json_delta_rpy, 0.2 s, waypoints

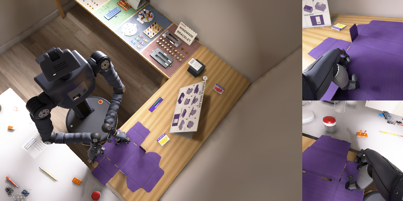R 438 -194 -1, 43 8 -90, 1 -100 -9, 27, tips 17 19 106, 16 77 107, 6 43 74, -9 40 66, -21 39 60. L 488 10 0, 37 -30 -88, -63 -78 0, 25, tips 16 -19 106, 16 -75 107, 6 -43 74, -9 -41 66, -21 -38 59. Base. Camera 702 -128 1683, -18 32 -93, 71 70 10

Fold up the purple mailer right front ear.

{"right": {"position": {"x": 1.9, "y": 2.8, "z": 10.3}, "rotation": {"roll": 8.9, "pitch": 0.3, "yaw": 0.0}, "grip": 0.29, "thumb": {"thumb_x": -1.0, "thumb_y": -1.0, "thumb_z": 0.0}, "index": {"index_x": -0.1, "index_y": -2.0, "index_z": 0.7}, "middle": {"middle_x": 0.0, "middle_y": 0.0, "middle_z": 0.1}, "ring": {"ring_x": -0.1, "ring_y": 0.5, "ring_z": -0.3}, "little": {"little_x": 0.3, "little_y": 0.1, "little_z": -0.7}}, "left": {"position": {"x": -0.6, "y": 0.3, "z": -11.1}, "rotation": {"roll": 0.4, "pitch": 0.5, "yaw": 0.1}, "grip": 0.33, "thumb": {"thumb_x": -4.0, "thumb_y": 5.0, "thumb_z": 1.0}, "index": {"index_x": -2.0, "index_y": -3.9, "index_z": 2.0}, "middle": {"middle_x": 0.0, "middle_y": 0.1, "middle_z": 0.4}, "little": {"little_x": 0.0, "little_y": -1.0, "little_z": 1.1}}}
